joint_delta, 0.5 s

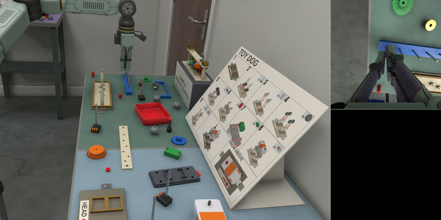R joints -97 111 93 82 69 90 -9, 557 467 56, 0 0 -100, 41 -91 -1, 2. Torso joints 544. Base. Camera 814 -733 497, -5 89 -46, 99 10 10

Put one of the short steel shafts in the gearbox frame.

R443503379603490573190498
